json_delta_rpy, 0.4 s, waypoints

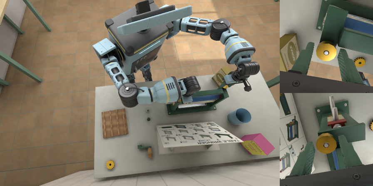R 490 -37 1136, 0 0 -100, -87 49 0, 44. L 599 258 1137, 0 1 -100, -48 -88 -1, 44. Base. Camera 577 -403 1962, -31 21 -93, 60 80 -2

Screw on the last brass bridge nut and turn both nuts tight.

{"right": {"position": {"x": 0.3, "y": -0.1, "z": 1.0}, "rotation": {"roll": 0.0, "pitch": -0.1, "yaw": 46.5}}, "left": {"position": {"x": 0.0, "y": 0.5, "z": 0.1}, "rotation": {"roll": -0.1, "pitch": -0.3, "yaw": 51.5}}, "base": {"forward": 0.0, "left": -0.1, "turn_left": 0.0}}
